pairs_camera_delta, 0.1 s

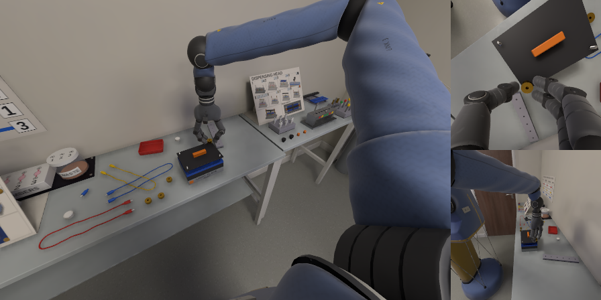R -72 -54 764, 1 75 66, -100 -6 8, 24, tips 0 -24 177, 15 23 178, -15 23 178. Base. Camera 591, 0 -75 -66

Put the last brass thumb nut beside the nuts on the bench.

position x=+0 y=+1 z=+0 rotation rx=+0.0 ry=+17.2 rz=+15.3 grip=-1 thumb thumb_x=+0 thumb_y=+0 thumb_z=+0 index index_x=+0 index_y=+0 index_z=+0 middle middle_x=+0 middle_y=+0 middle_z=+0 | base forward=+0 left=+0 turn_left=+0.0
